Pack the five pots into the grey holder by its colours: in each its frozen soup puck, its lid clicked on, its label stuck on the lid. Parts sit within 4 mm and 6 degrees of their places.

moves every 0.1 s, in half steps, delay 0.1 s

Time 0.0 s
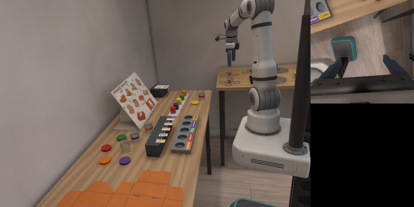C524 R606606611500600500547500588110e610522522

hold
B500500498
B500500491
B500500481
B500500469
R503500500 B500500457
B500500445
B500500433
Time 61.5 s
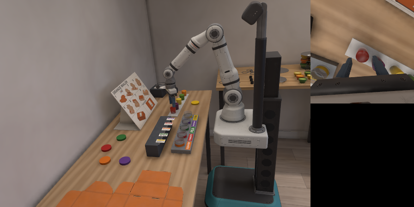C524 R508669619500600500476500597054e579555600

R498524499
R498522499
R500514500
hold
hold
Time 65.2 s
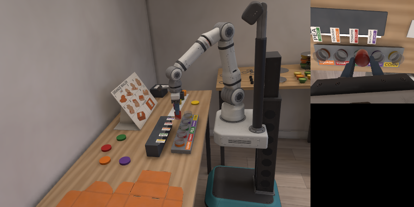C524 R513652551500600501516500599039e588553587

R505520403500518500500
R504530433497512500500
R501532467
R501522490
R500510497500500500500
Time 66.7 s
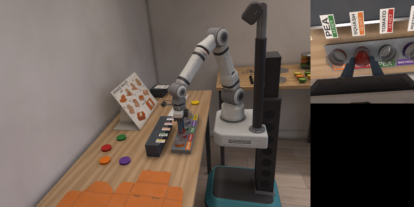C524 R514668530500600500528500596039e576557575

R500502500500500500507
hold
hold
hold
hold
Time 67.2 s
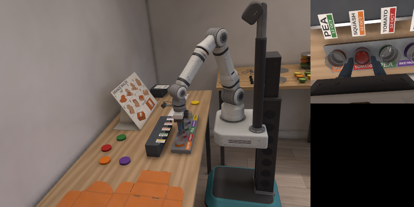C524 R514670530500600500528500596046e575558574

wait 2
R500484503
R501468508
R500460534
R499464567500500500508
R499478595
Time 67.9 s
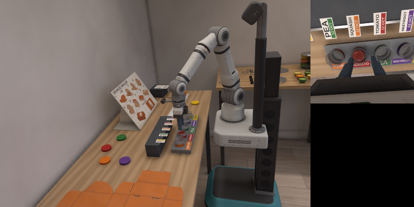C524 R514664535500600500528500596046e578556577

R501492611
R502498616
R501498618
R501500618
R501500618
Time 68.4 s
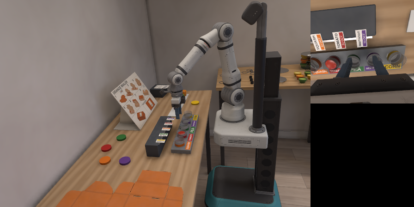C524 R514662563500600499528501596054e587553588

R501500618
R501500618
R499500619
R499500619
R499500619
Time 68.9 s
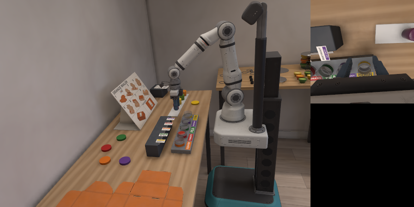C524 R514662593500600499528501596054e592552594

R499502619
R499502619
R501502618
R500512607
R500526591
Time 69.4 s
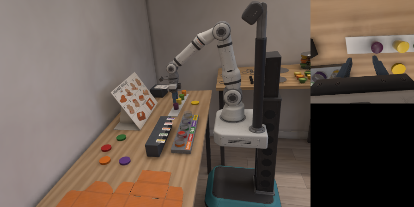C524 R515662623500600499528501596054e589553598

R498536558
R500536528
R501524508
hold
hold
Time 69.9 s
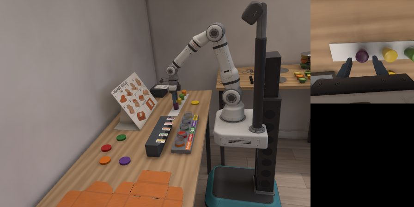C524 R515669634500600500528500596054e582555604

hold
R498510499
R498520499
R500526500
R500522500
R500514500
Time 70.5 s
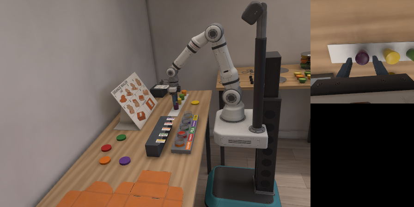C524 R514673634500600500528500596054e580555605

hold
hold
R501498498500498500482
hold
R500500500500500500500
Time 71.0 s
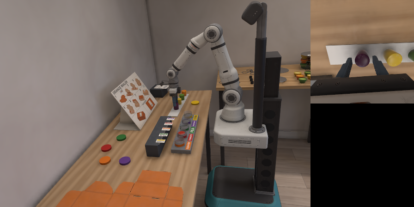C524 R514674634500600500527500596054e578555605

hold
hold
hold
hold
R500500500500500500496
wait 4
R500484500
R500462500
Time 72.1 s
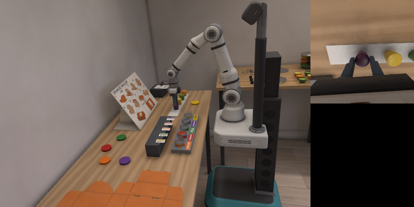C524 R514674634500600500527500596039e578556605

R501430498
R502408494
R504410470
R509428442
R513460412
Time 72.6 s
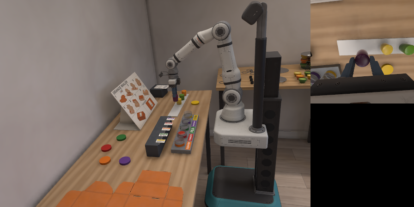C524 R515656630500600500527500596039e589553600

R516484396
R517498386
R517500386
R518502385
R518502385
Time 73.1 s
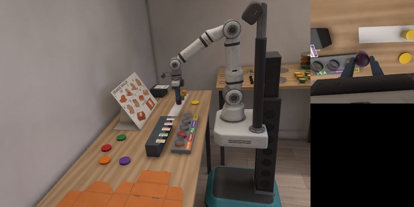C524 R519652603500600501527499596039e601552594

R516500383
R517502386
R517510392
R515520403
R510528432
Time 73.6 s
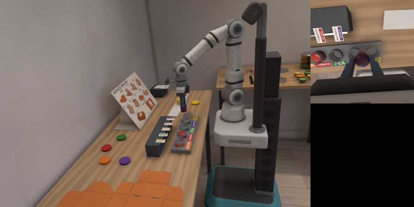C524 R524653574500600501527499596039e604552594

R503532466
R501522490
R501510498
hold
hold
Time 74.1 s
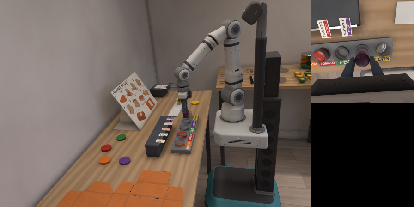C524 R525658568500600500527500596039e600552593

R498512499
R500524500
R500538500
R502544501
R502540501
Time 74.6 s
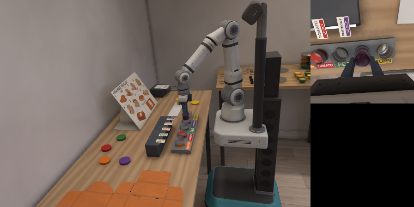C524 R525664568500600500527500596039e597552592

R500530500
R500518500
R500510500500500500510
R500502500500500500507
hold
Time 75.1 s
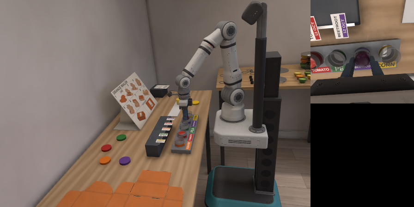C524 R525670568500600500527500596041e593552591

hold
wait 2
R502486501
R501470506
R498460530
R498462558500500500508
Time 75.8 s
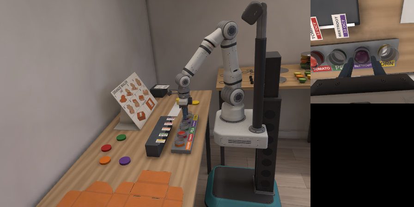C524 R525667568500600500527500596046e595552591

R497476588
R497490604
R496500611
R497500612
R496500614
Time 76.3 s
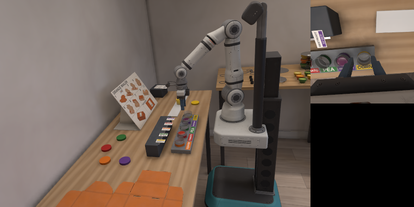C524 R524662590500600499527501596048e601552594

R496502614
R496502614
R496500614
R496500614
R496502614
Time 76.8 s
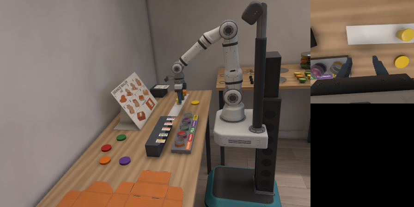C524 R523662618500600499527501596054e597552596

R497502612
R496504611
R495516600
R496528583
R498536553
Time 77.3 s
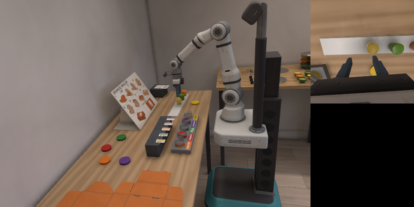C524 R522663646500600499527501596054e587554604

R499534526
R499522507
hold
hold
hold
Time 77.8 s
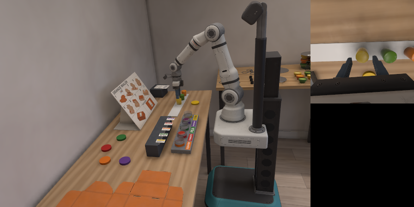C524 R522669653500600500527500596054e582555610

R500510500
R500520500
R500526500
R500522500
R500514500
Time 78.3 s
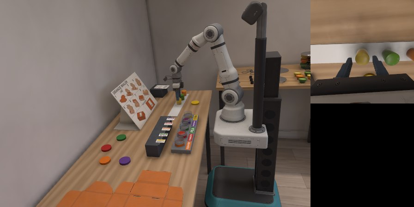C524 R522673653500600500527500596054e580556611

hold
hold
R500498500500500500482
hold
hold
hold
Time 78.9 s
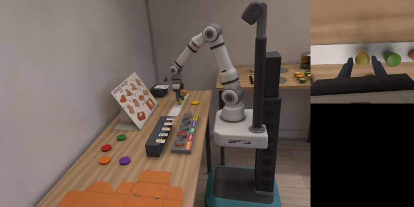C524 R522674653500600500527500596044e579556612

hold
hold
R500484500500500500496
R500466500
R500436497
R501416490
